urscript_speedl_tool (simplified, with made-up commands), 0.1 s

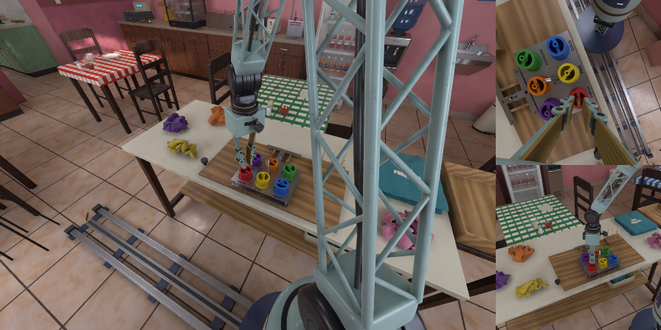R -9 551 585, 1 100 0, -85 1 -53, 22. Base. Head -22 44. Camera 700, 0 70 71, 100 0 0

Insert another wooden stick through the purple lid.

speedl(in_tool([0.015, -0.038, -0.185, 0.00, 0.00, 0.00]), a=5)
rq_move(223)
set_base([0.000, 0.000, 0.00])
set_head([0.00, 0.00])
